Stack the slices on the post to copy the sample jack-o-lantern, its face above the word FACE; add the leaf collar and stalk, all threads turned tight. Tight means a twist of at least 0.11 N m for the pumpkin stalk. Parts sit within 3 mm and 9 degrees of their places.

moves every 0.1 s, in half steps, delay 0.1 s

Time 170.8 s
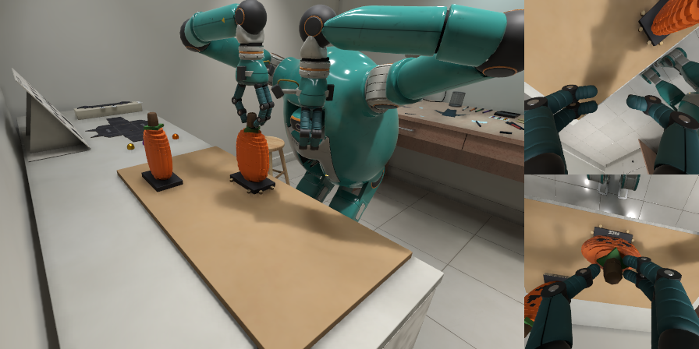C527 R490552432500600500585500448032t500475645i512524647m488524647e445505491 L523559396500600500510500600036t500528630i512474631m488474631e592505369

R501498498502396501500
R501500498499396502500
R501500498500396500500
R501500498500396500500e500500500
R501500498500396500500e504488500
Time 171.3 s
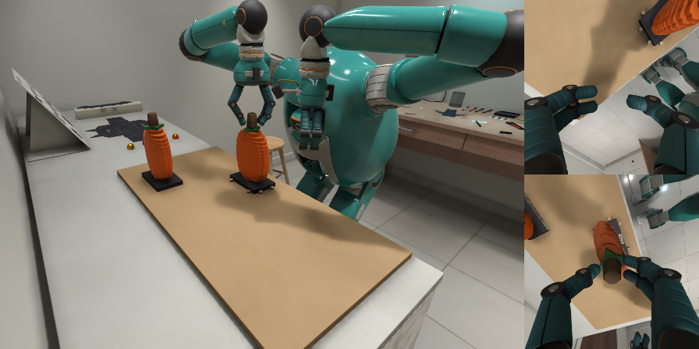C527 R490552431500600500591500541032t500475645i512524647m488524647e445511488 L523559396500600500510500600036t500528630i512474631m488474631e592505369

R503498499499396502500
R503500499500396500500e500500500
R501500498500394500500e501492503
R500500500500396500500
R502502501500402500500e498516495
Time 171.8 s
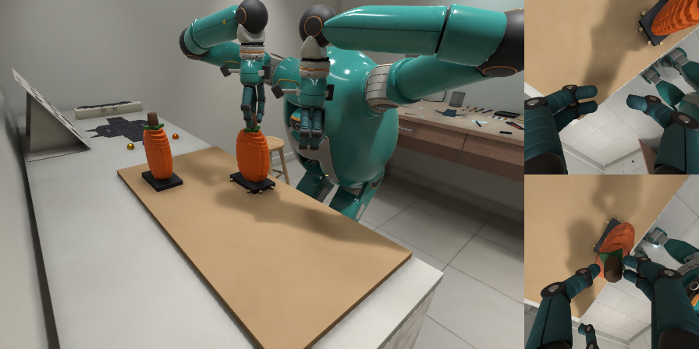C527 R491551431500600500517500599032t500475645i512524647m488524647e445509488 L523558396500600500510500600036t500528630i512474631m488474631e592505369

R503500499500440500500
R502498501499478502500
R500500500
hold
Rt500504500i500495500m500496500
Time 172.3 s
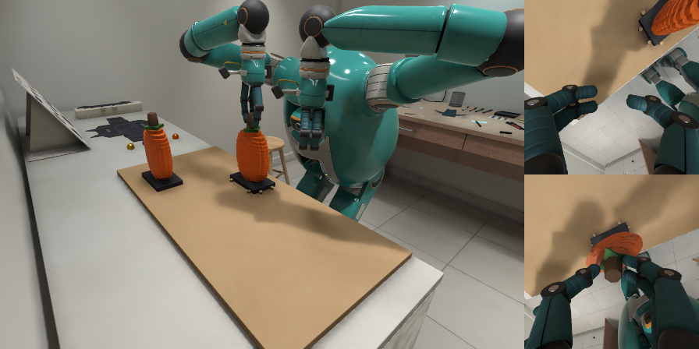C527 R491551431500600500470500596032t500475645i512524647m488524647e445511487 L523559396500600500510500600036t500528630i512474631m488474631e592504369

Rt500505500i500494500m500495500
Ri500494500m500495500
Rt500505500i500494500m500495500
Rt500505500i500499499m500495500
Rt500505500m500495500
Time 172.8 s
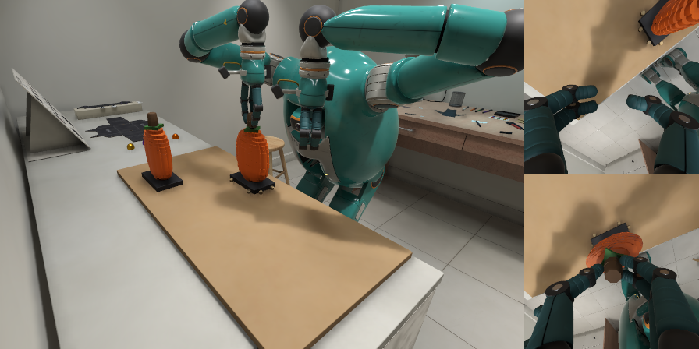C527 R491551431499600500471500596020t500481646i512520647m488518647e445511487 L523559396500600500510500600036t500528630i512474631m488474631e592504369

Rt500501500i500496499m500499500
Rt500505498i500491498m500496498
Rt500509496i500488497m500493497
Ri500490497
R500500500500508500500t500509496i500490497m500492497
R500500500500544500500
R500500500500582500500t500509497e500482509
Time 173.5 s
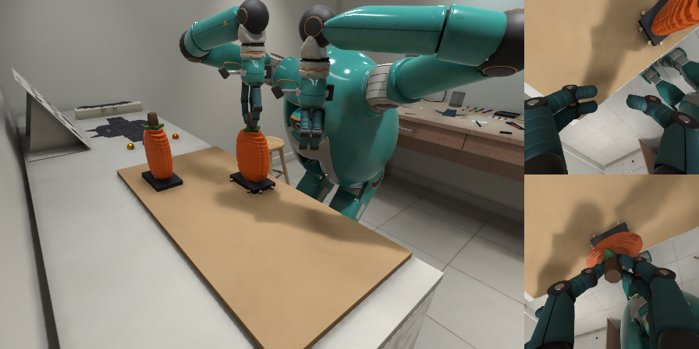C527 R491552431499600500484500599018t500482645i512518647m488517646e445511487 L523559396500600500510500600036t500528630i512474631m488474631e592504369

R497500501498600499500t500510497i500490497
R497500501498604499500t500510496m500493498
R497500501501606498500t500512496i500490497e503478508
R499500502501606498500t500513495i500489497m500492498
R499500502500606500500i500489496m500491497
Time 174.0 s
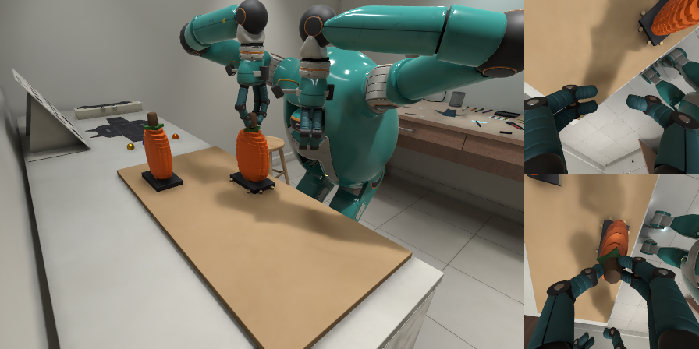C527 R491552431500600500572500570017t500482645i512517647m488516646e446505490 L523558396500600500510500600036t500528630i512474631m488474631e592505369

R498500504500606500500t500513495e504476511
R498500504500604500500
R500500504500604500500e505472513
R501500503500604500500
R501500503500606500500
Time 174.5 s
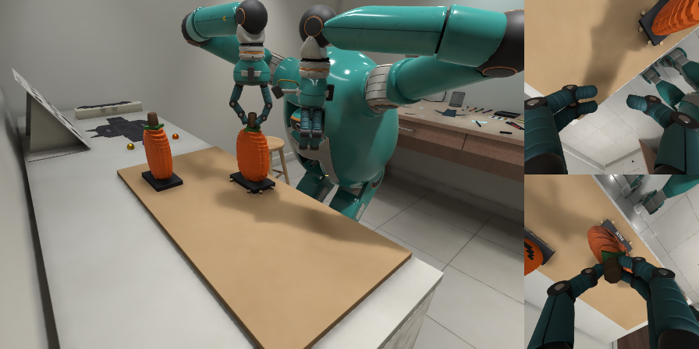C527 R491551432500600500598500479017t500482645i512517647m488516646e447499492 L523558396500600500510500600036t500528630i512474631m488474631e592505369

R499500502500606500500e508474510
R501500503500606500500
R501500503500604500500e511472510
R502500501500604500500
R502500501500604500500e514472509
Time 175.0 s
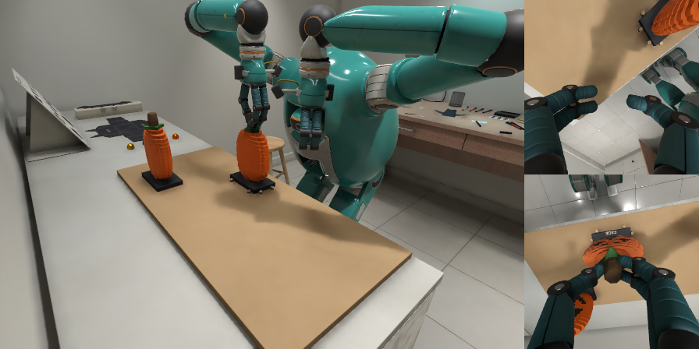C527 R491552432500600500537500407017t500483645i512517647m488516646e450492494 L523558396500600500510500600036t500528630i512474631m488474631e592505369

R502500501498604499500
R502500501498606499500e515472509
R503500499500606500500
R503500499501604498500e522470506
R503500499500604500500e510486502
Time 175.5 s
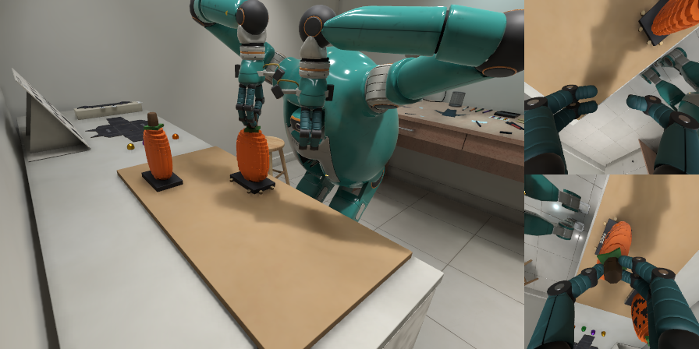C527 R491552432500600500443500418017t500483645i512517647m488516646e455484497 L523559396500600500510500600036t500528630i512474631m488474631e592505369

R503500499500604500500
R501500498500604500500e503498499
R502500496500606500500e503498499
R501500498500606500500e501502498
R501500498500604500500
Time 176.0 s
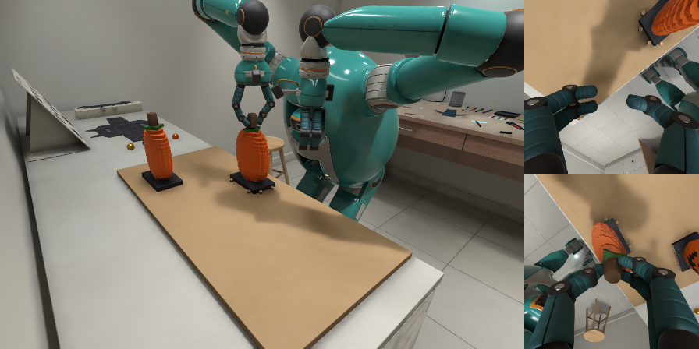C527 R492552431500600500400500501017t500483645i512517647m488516646e456483496 L523559396500600500510500600036t500528630i512474631m488474631e592505369

R499500497500598500500
R501500498500562500500
R500500500500524500500
hold
hold
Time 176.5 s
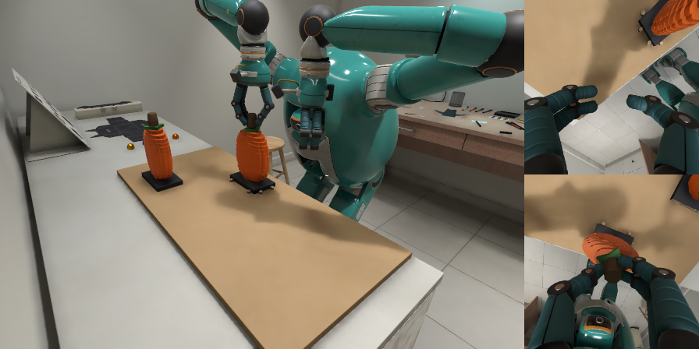C527 R491552431500600500412500547017t500483645i512517647m488516646e458481497 L523559396500600500510500600036t500528630i512474631m488474631e592505369

R500500500500496500500t500510496i500492498m500493498
Rt500503499i500497499m500498499
R500500500500496500500t500499500i500501500m500501500
R500500500500488500500t500498500i500502500m500502500
R500500500500454500500t500497500i500503500m500503500
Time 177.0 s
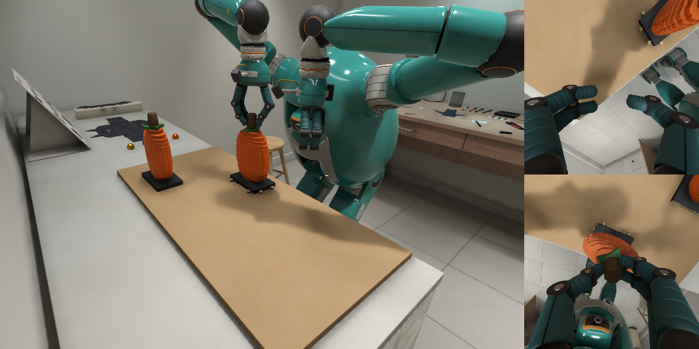C527 R492552431500600500409500542021t500481645i512519647m488517647e457482496 L523559396500600500510500600036t500528630i512474631m488474631e592505369

R502500501500416500500t500496500i500504500m500504500e482520496
R500500500498398499500t500495500i500505500m500506500
R499500502500396500500i500503500m500506500e480526495
R499502502500396500500i500502499m500503500
R501500503500396500500
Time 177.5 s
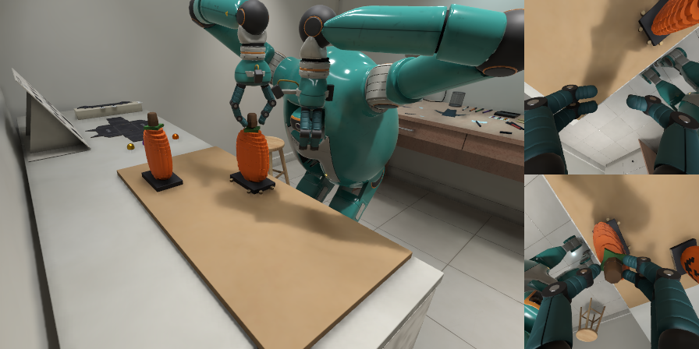C527 R492552431500600500410500457032t500475646i512524647m488524647e452488495 L523559396500600500510500600036t500528630i512474631m488474631e592505369

R499500502500396500500e487524494
R499500502500396500500
R500500500500396500500
R499500502502396501500
R498500499500396500500e490524493
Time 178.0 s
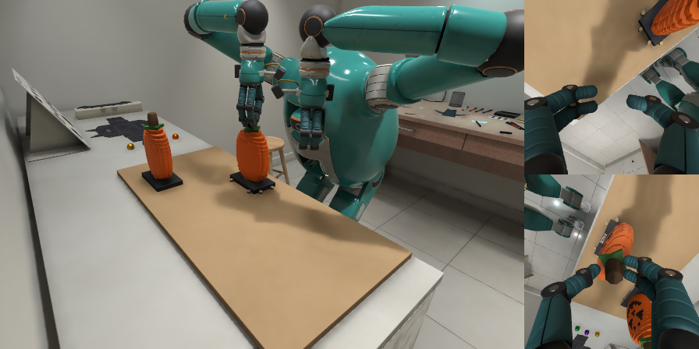C527 R491552432500600500476500403032t500475646i512524646m488524647e449495494 L523559396500600500510500600036t500528630i512474631m488474631e592505369

R498500499500396500500
R498500499500396500500
R498502499500394500500e493524492
R498500499499396502500
R500500500499396502500
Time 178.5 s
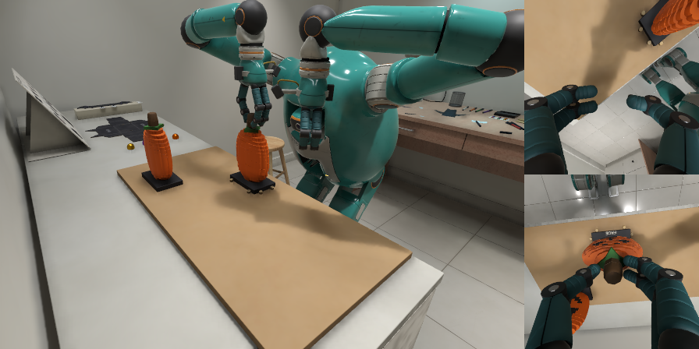C527 R491552432500600500573500432032t500475646i512524646m488524647e446503491 L523559396500600500510500600036t500528630i512474631m488474631e592505369

R501500498500396500500e495524491
R499500497500396500500
R499500497500394500500
R501500498500396500500e501518489
R501502498499396502500
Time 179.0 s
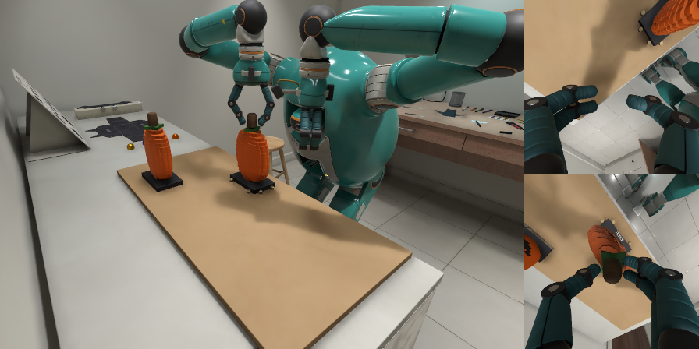C527 R491552431501600500597499523032t500475646i512524646m488524647e445509489 L523559396500600500510500600036t500528630i512474631m488474631e592505369

R501500498499396502500
R501500498502396501500e503496497
R501500498500396500500e504486502
R503498499500396500500
R502502501500396500500e499500502
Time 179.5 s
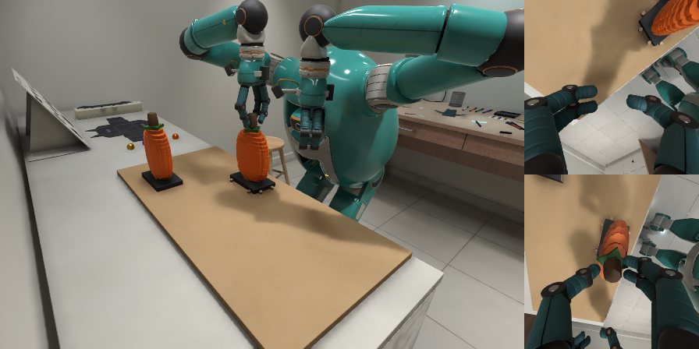C527 R491552431500600500545500590032t500475646i512524646m488524647e445510488 L523558396500600500510500600036t500528630i512474631m488474631e592505369

R501502498500396500500e501492503
R503498499499402502500
R502498501500438500500
R500502500500478500500
hold
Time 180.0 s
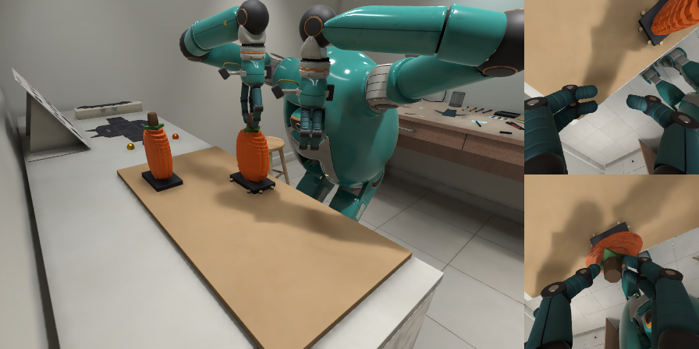C527 R491552431500600501471499596032t500475646i512524646m488524647e445511487 L523559396500600500510500600036t500528630i512474631m488474631e592505369

hold
Rt500504500i500497500m500496500
Rt500505500i500496500m500495500
Rt500505500i500496500m500495500
Rt500505500i500496500m500495500
Rt500505500i500496500m500495500
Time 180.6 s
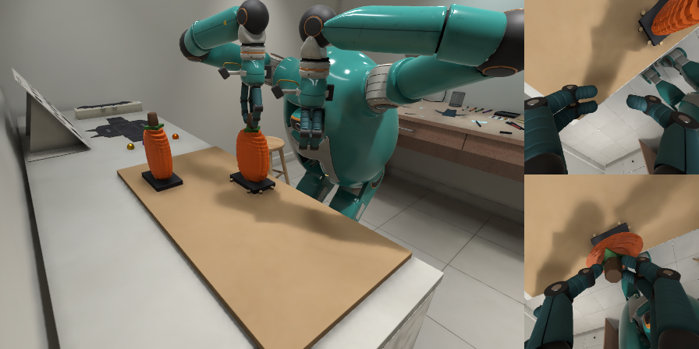C527 R491552431500600500471500596024t500480645i512521646m488520647e445511487 L523559396500600500510500600036t500528630i512474631m488474631e592505369

Rt500505500i500499500m500495500
Rt500501500m500499500
Rt500505498i500496499m500496498
Rt500510495i500491497m500492496
Rt500509496i500492498m500493497
R500500500500506500500t500509497m500492498
R499500502500544500500t500509497m500493498
R497500501500584500500i500493498e500482509
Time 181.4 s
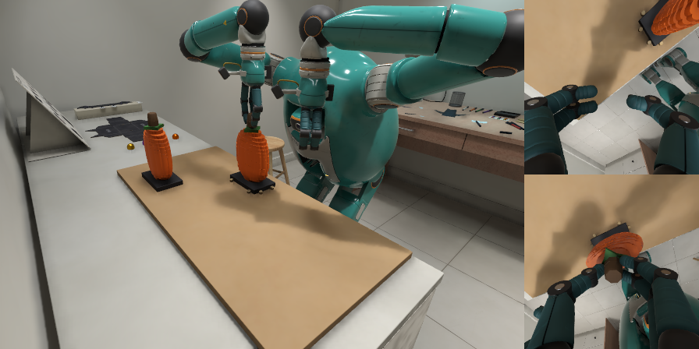C527 R491552431500600500477500597018t500483645i512519646m488517646e445510488 L523559396500600500510500600036t500528630i512474631m488474631e592505369

R497500501500600500500
R499500502501604498500
R499500502500606500500t500512496i500492498m500492498e502478510
R497500503500606500500t500513495i500491497m500491497
R498500504500604500500e503474512
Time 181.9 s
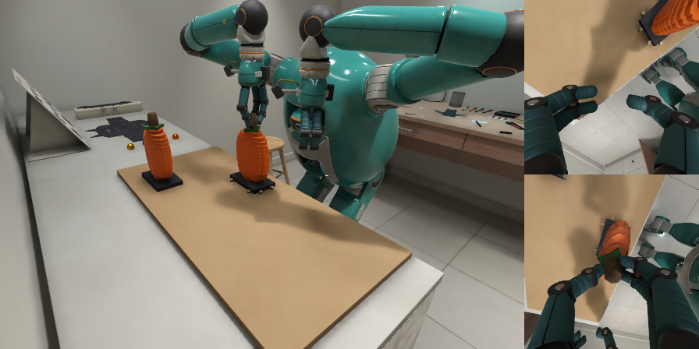C527 R491552431499600500565500576018t500483645i512519646m488517647e446505490 L523558396500600500510500600036t500528630i512474631m488474631e592505369

R498502504500604500500m500490497
R499500502500606500500i500491497
R499500502500604500500e506474511
R501502503500604500500
R501500503500606500500
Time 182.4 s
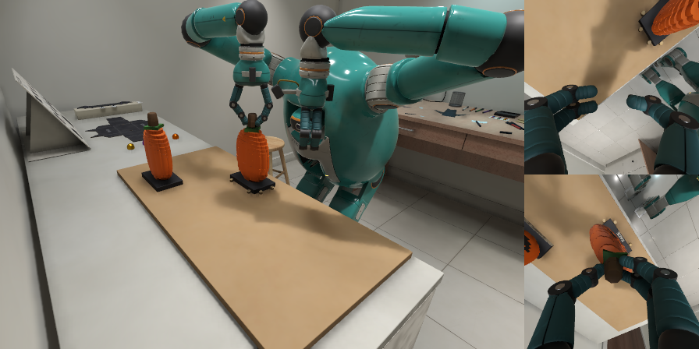C527 R490552431500600500599500489017t500483645i512519646m488516647e448498492 L523559396500600500510500600036t500528630i512474631m488474631e592505369

R501500503500606500500e508474510
R501502503500606500500
R504500502500604500500e510472511
R502500501500604500500
R502502501500604500500e515470509
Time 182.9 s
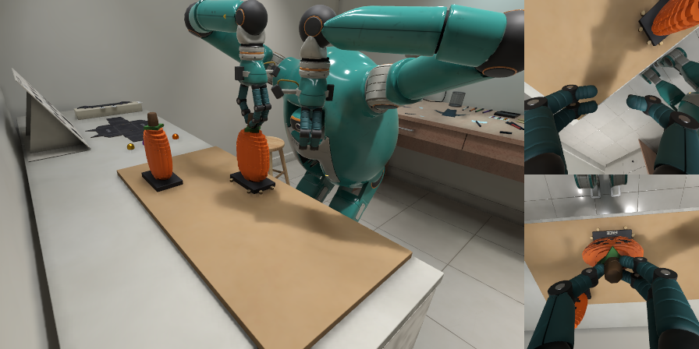C527 R491552432500600500546500411017t500483645i512518646m488516647e450491495 L523559396500600500510500600036t500528630i512474631m488474631e592505369

R503502499498606499500
R504500500500606500500e518470508
R503500499500604500500
R503500499500604500500
R503500499500606500500e508488502
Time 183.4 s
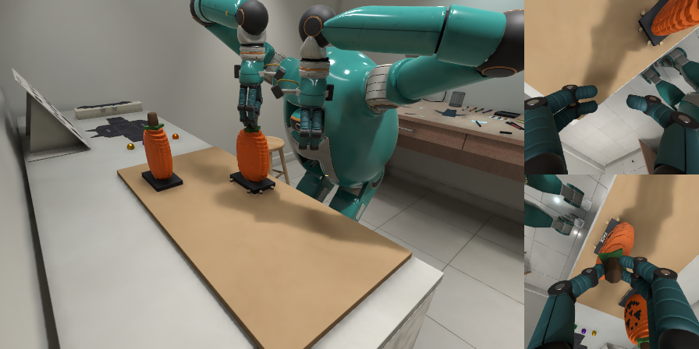C527 R491552432500600500460500408017t500483645i512518646m488516647e454485496 L523559396500600500510500600036t500528630i512474631m488474631e592505369

R501500498500604500500e501500498
R502500496500604500500
R501500498500606500500e499504497
R501500498498606499500
R499500497498604499500
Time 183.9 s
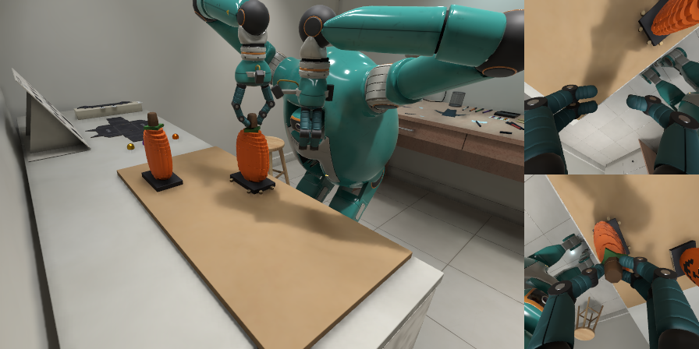C527 R492552431500600500402500482017t500483645i512519646m488516647e456484496 L523559396500600500510500600036t500528630i512474631m488474631e592505369

R499500497500598500500
R498500499500562500500
R498500499500524500500
hold
hold
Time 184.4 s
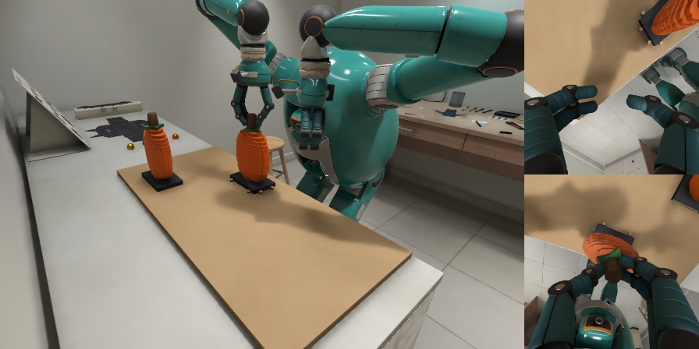C527 R492552431500600500412500547017t500483645i512518646m488516647e458480497 L523559396500600500510500600036t500528630i512474631m488474631e592505369

R500500500500496500500t500510496i500493498m500493497
Rt500503499i500498499m500498499
R500500500500496500500t500499500i500501500m500501500
R500500500500488500500t500498500i500502500m500502500
R500500500500452500500t500497500i500503500m500503500e492508498
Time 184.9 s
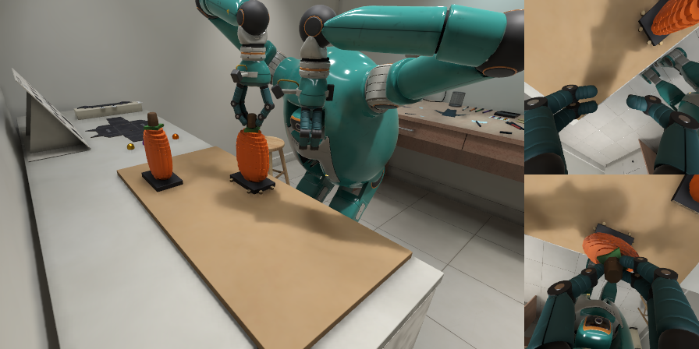C527 R492552431500600500410500544020t500482646i512520646m488517647e458481497 L523559396500600500510500600036t500528630i512474631m488474631e592505369

R499500502500416500500t500496500i500504500m500504500
R501500503500400500500t500494500i500505500m500507500
R499502502500396500500i500502500e480528495
R499500502500396500500t500497500m500503500
R501500503500396500500
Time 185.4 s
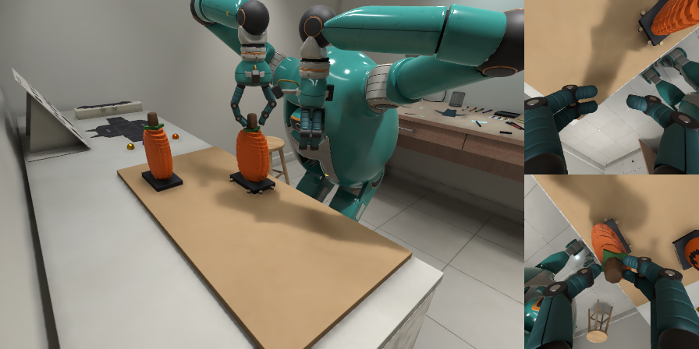C527 R491552431500600500403500475031t500476646i512524646m488524647e454486496 L523559396500600500510500600036t500528630i512474631m488474631e592505369

R500500500500396500500e484528492
R499502502500396500500
R499500502500396500500
R497500501500396500500e490522493
R498500499502396501500
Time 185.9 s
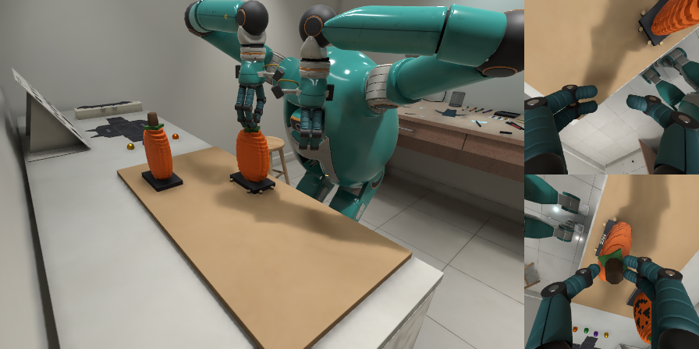C527 R491552432500600500475500403032t500475646i512524646m488525647e448495494 L523559396500600500510500600036t500528630i512474631m488474631e592505369

R500500500502396501500
R500500500500396500500
R498500499500396500500e493524492
R498502499500396500500
R499500497500396500500e495522491
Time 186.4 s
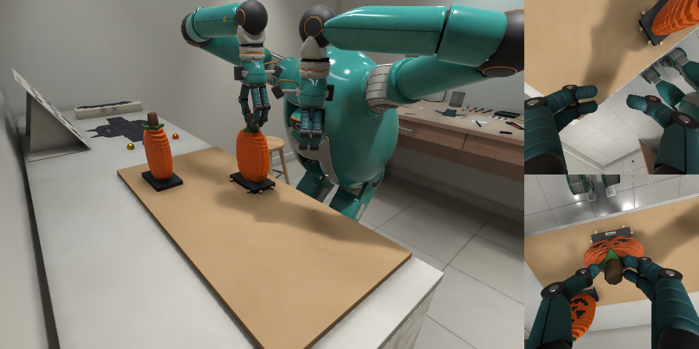C527 R491552432500600500566500425032t500475646i512524646m488525647e446502491 L523559396500600500510500600036t500528630i512474631m488474631e592505369

R499500497500398500500
R499500497500396500500
R499500497500396500500e497520492
R499500497499404502500
R500500500499440502500
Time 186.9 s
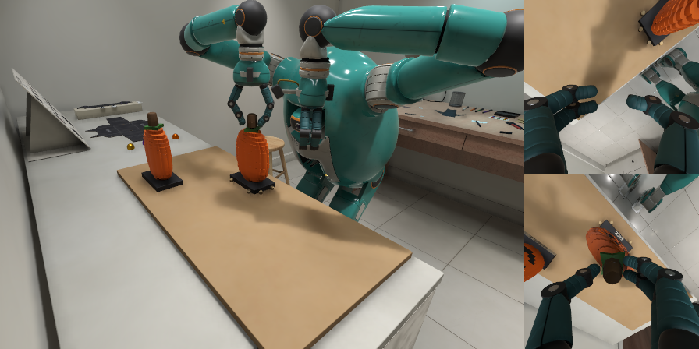C527 R490552431500600500599500511032t500475646i512524646m488525647e445508489 L523559396500600500510500600036t500528630i512474631m488474631e592505369

R502500501500478500500
hold
R500500500500500500500
Rt500505500i500496500m500495500
hold
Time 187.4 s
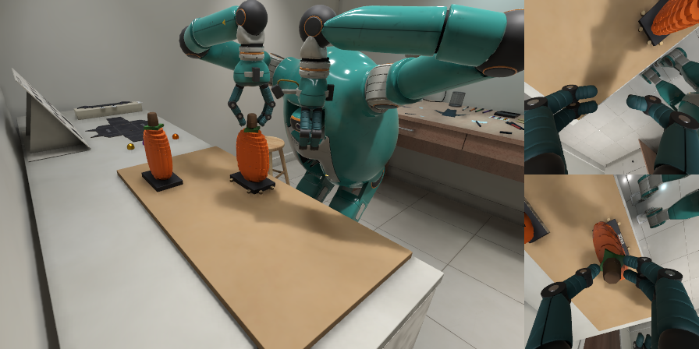C527 R490552431500600500596500529032t500475646i512524646m488525647e445509489 L523559396500600500510500600036t500528630i512474631m488474631e592505369

Rt500505500i500496500m500495500
Rt500505500i500496500m500494500
Rt500505500i500496500m500494500
Rt500501500i500496501m500494500
Ri500496500m500500499
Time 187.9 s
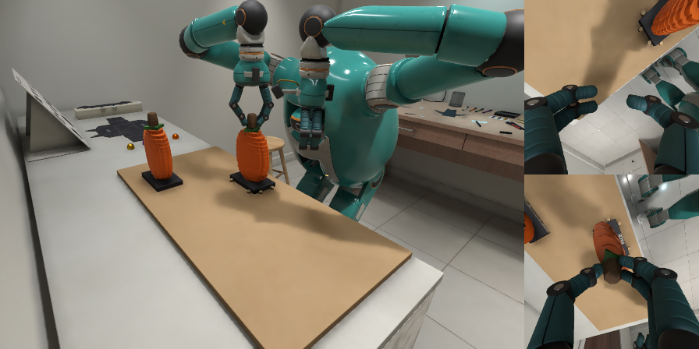C527 R490552431500600500596500529021t500480646i512517647m488518647e445509489 L523559396500600500510500600036t500528630i512474631m488474631e592505369

Rt500503499i500499500m500497499
Rt500513495i500494497m500491496
Rt500522491i500488495m500484494
R500500500500506500500t500520491i500487495
R502500501500540500500t500519492
R502500501500578500500t500518492m500484494e504480506
R501500503500596500500
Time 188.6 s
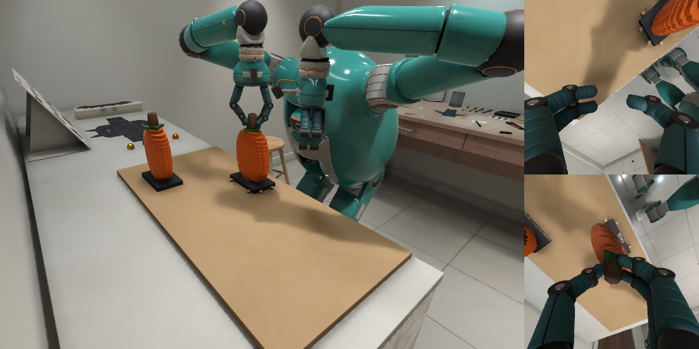C527 R490552432500600500600500500016t500483645i512516646m488517647e445507490 L523559396500600500510500600036t500528630i512474631m488474631e592505369

R501500503500600500500
R502500501500600500500t500519492i500487495e505476509
R500500500500600500500t500518492
R502500501500598500500t500520491i500486495m500483494
R502500501500598500500t500522489i500484493m500481492e507476510
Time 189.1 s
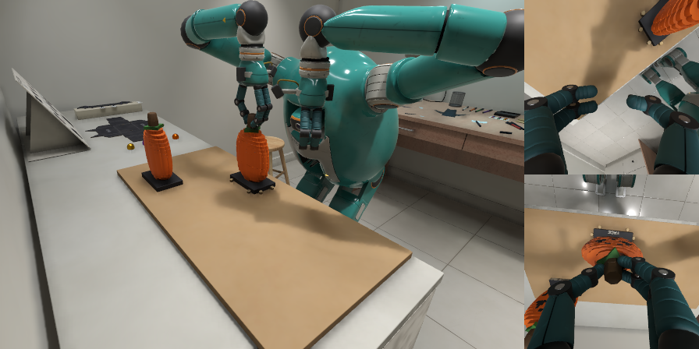C527 R491552432500600500560500420016t500483645i512516646m488517647e446501492 L523559396500600500510500600036t500528630i512474631m488474631e592505369

R502500501500598500500t500525487i500482492m500479491
R502500501500600500500t500522489i500484493m500481492
R502500501500600500500t500523489i500483493m500480492e509474509
R502498501500598500500t500524488m500479491
R502498501500598500500t500522490i500484494m500481493e511472510
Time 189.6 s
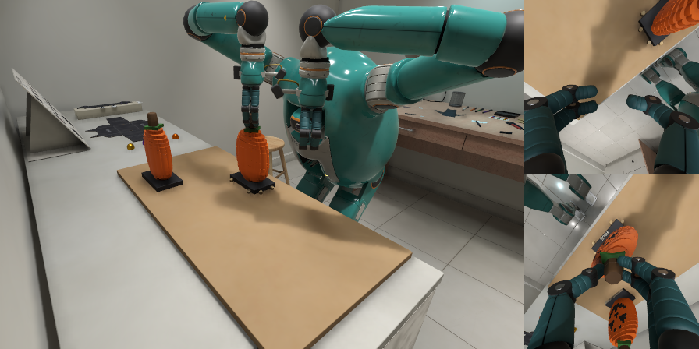C527 R491552432500600500481500402016t500483645i512516646m488517646e448496493 L523558396500600500510500600036t500528630i512474631m488474631e592505369

R502500501498600499500t500517493i500488496m500485495
R502500501498600499500e514472509
R501500498501596498500i500487495
R501500498501582498500t500520491i500485494m500482493
R500500500500566500500t500519492i500486494m500483494e514480504
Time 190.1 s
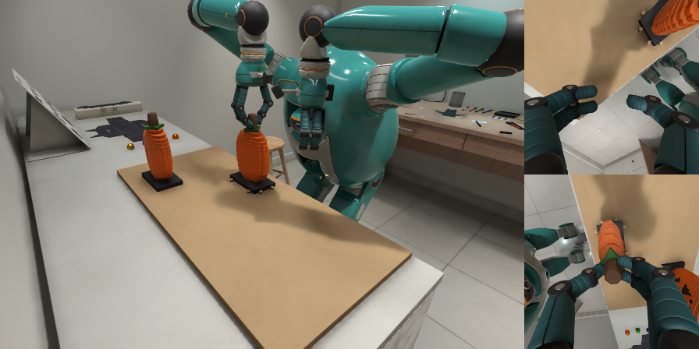C527 R491552431500600500409500460016t500483645i512516646m488517647e452488495 L523559396500600500510500600036t500528630i512474631m488474631e592505369

R500500500500550500500t500517493i500487495m500484494
R500500500500540500500
R500500500500530500500
R500500500500520500500t500519492
R500500500500510500500t500521490i500485494m500482493
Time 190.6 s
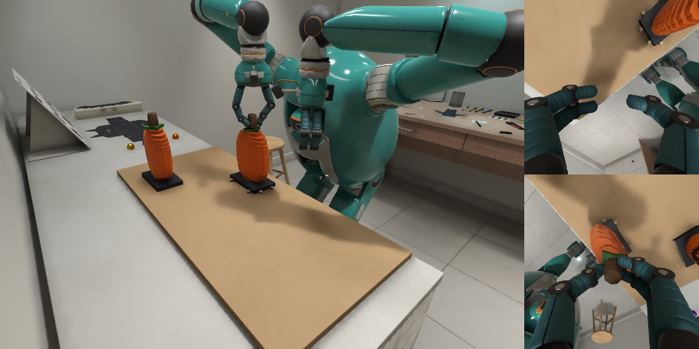C527 R492552431500600500400500492016t500483645i512516646m488517647e454485496 L523559396500600500510500600036t500528630i512474631m488474631e592505369

Rt500523489i500483493m500480492
Rt500524488i500482492m500479491
hold
R500500500500502500500
R500500500500510500500
R500500500501516498500
R499500502501516498500
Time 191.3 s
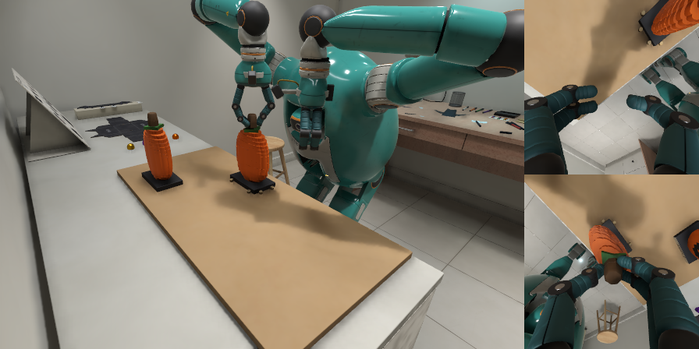C527 R491552431500600500400500497016t500483645i512516646m488516647e455485496 L523559396500600500510500600036t500528630i512474631m488474631e592505369

R499500502500512500500
R502500501500508500500
R502500501500506500500
R500500500500506500500
hold
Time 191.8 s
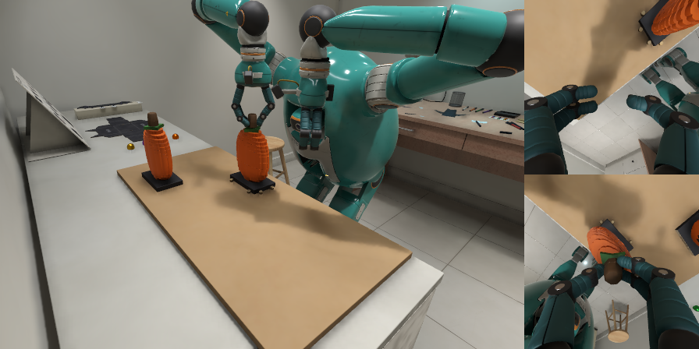C527 R492552431500600500400500507016t500483645i512516646m488516646e455484496 L523559396500600500510500600036t500528630i512474631m488474631e592505369

hold
R499500502500510500500
R500500500500518500500
R500500500500518500500e507490503
R500500500498512499500
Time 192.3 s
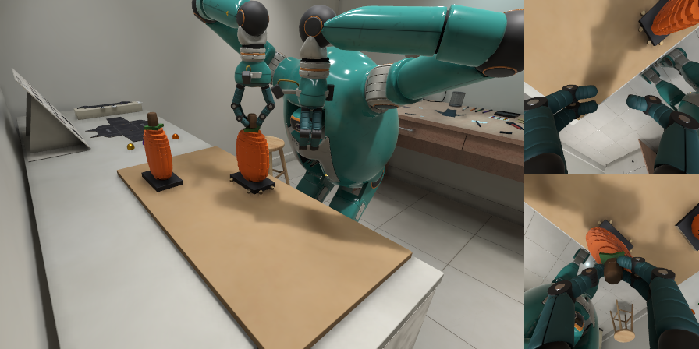C527 R491552431500600500401500514016t500483645i512516646m488516646e456484496 L523559396500600500510500600036t500528630i512474631m488474631e592505369

R501500503498508499500
R499498502500508500500
R500500500
R500500500500504500500
hold
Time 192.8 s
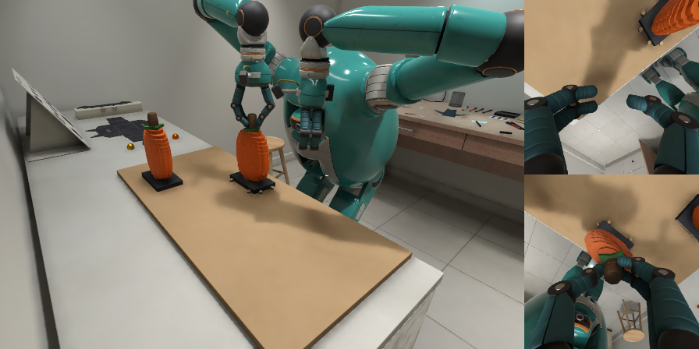C527 R492552431500600500402500521016t500483645i512516646m488516646e456483496 L523559396500600500510500600036t500528630i512474631m488474631e592505369

hold
R500500500500506500500
R500500500500510500500
R500500500500510500500
hold
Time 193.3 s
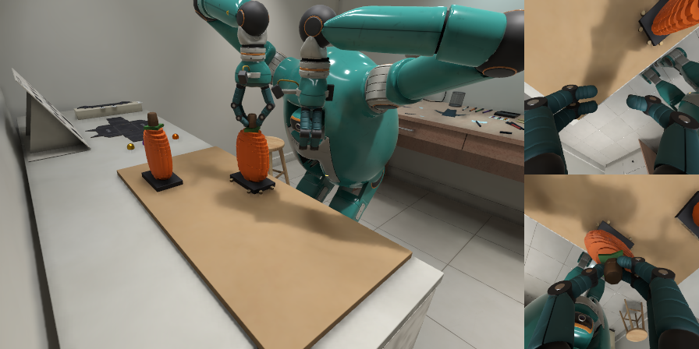C527 R491552431500600500403500526016t500483645i512516646m488516646e457482496 L523559396500600500510500600036t500528630i512474631m488474631e592505369

R500500500500504500500
R500500500500504500500
R500500500500504500500
R499500502500504500500
hold
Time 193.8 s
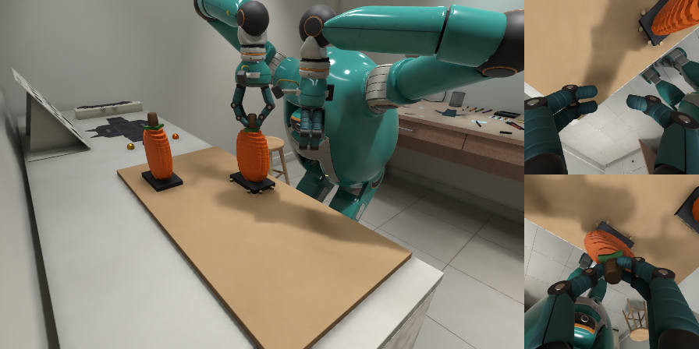C527 R491552431500600500404500528016t500483645i512516646m488516646e457482496 L523559396500600500510500600036t500528630i512474631m488474631e592505369

hold
Rt500513495i500491496m500489496
Rt500499500i500499500m500499500
Rt500498500i500501500m500501500
Rt500498500i500503500m500503500
R502500501t500497500i500504500m500504500
Rt500493500i500509500m500509500
Rt500485500i500517500m500514500
Rt500488500i500517500
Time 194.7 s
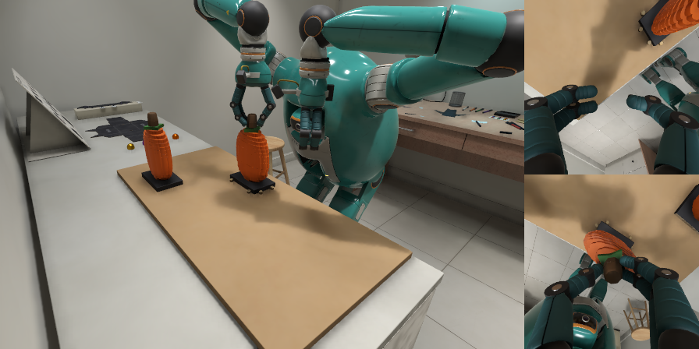C527 R492552431500600500404500529029t500476646i512522646m488523647e457482496 L523559396500600500510500600036t500528630i512474631m488474631e592505369

Ri500509500
Ri500502500
hold
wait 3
R500494500
R500484500
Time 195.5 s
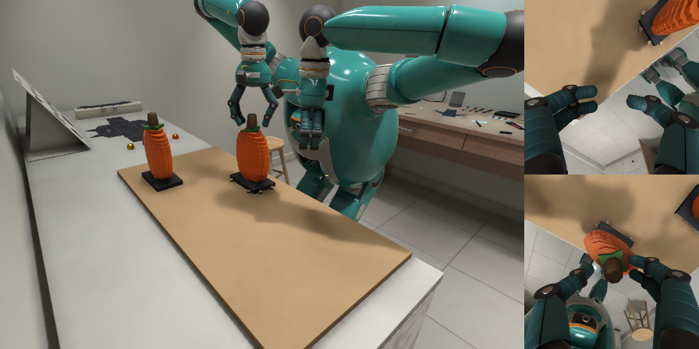C527 R492552431500600500404500529050t500466646i512534646m488533647e457482496 L523559396500600500510500600036t500528630i512474631m488474631e592505369

R500468500e494504504
R497454501e492502507
R493440506e497494512
R490426511e492496516
R475440530e479500530
